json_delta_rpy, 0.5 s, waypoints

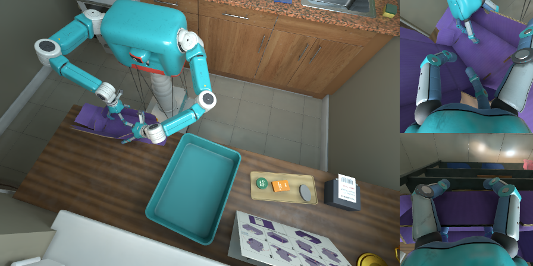R 437 -43 14, 3 0 -100, 70 72 2, 79, tips 0 -46 124, 47 0 123, 0 46 123, -47 0 123. L 530 90 99, -16 -82 -54, -99 14 9, 126, tips 0 100 104, 31 0 123, 0 -82 119, -7 0 123. Base. Camera 851 541 991, -40 -11 -91, -27 96 1

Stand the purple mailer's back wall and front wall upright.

{"right": {"position": {"x": 0.1, "y": -1.7, "z": -8.3}, "rotation": {"roll": -0.6, "pitch": 1.3, "yaw": -0.2}, "grip": 0.74, "thumb": {"thumb_x": 0.0, "thumb_y": -0.2, "thumb_z": -0.9}, "index": {"index_x": -0.5, "index_y": 0.0, "index_z": -0.1}, "middle": {"middle_x": 0.0, "middle_y": 14.0, "middle_z": 1.0}, "ring": {"ring_x": 0.8, "ring_y": 0.0, "ring_z": 0.1}}, "left": {"position": {"x": -35.9, "y": -5.7, "z": -21.1}, "rotation": {"roll": 4.8, "pitch": -6.5, "yaw": 3.7}, "thumb": {"thumb_x": 0.0, "thumb_y": 1.3, "thumb_z": -1.3}, "index": {"index_x": 0.1, "index_y": 0.0, "index_z": -0.1}, "middle": {"middle_x": 0.0, "middle_y": 1.2, "middle_z": -0.8}, "ring": {"ring_x": 0.2, "ring_y": 0.0, "ring_z": 0.0}}}
